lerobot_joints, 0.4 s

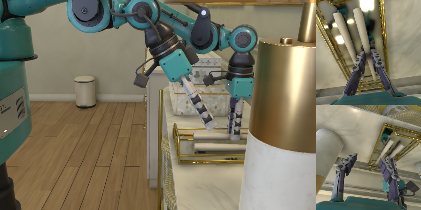R joints 3 36 153 3 58 -5, 625 -202 1006, 53 1 -85, -2 100 0, 70. L joints -19 78 116 0 90 20, 735 -59 903, 0 0 -100, -2 100 0, 17. Torso joints 284. Camera 507 -801 1230, 2 95 -32, 100 -2 1
{"right_j1.pos": 3.2, "right_j2.pos": 36.1, "right_j3.pos": 153.3, "right_j4.pos": 2.6, "right_j5.pos": 57.8, "right_j6.pos": -5.0, "right_grip.pos": 60, "left_j1.pos": -18.7, "left_j2.pos": 77.9, "left_j3.pos": 115.9, "left_j4.pos": -0.2, "left_j5.pos": 89.7, "left_j6.pos": 19.9, "left_grip.pos": 15, "t1.pos": 284.0}

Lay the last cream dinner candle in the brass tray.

{"right_j1.pos": 3.2, "right_j2.pos": 36.1, "right_j3.pos": 153.3, "right_j4.pos": 2.6, "right_j5.pos": 57.8, "right_j6.pos": -5.0, "right_grip.pos": 60, "left_j1.pos": -18.7, "left_j2.pos": 78.8, "left_j3.pos": 116.5, "left_j4.pos": -0.1, "left_j5.pos": 89.7, "left_j6.pos": 20.0, "left_grip.pos": 11, "t1.pos": 284.1}
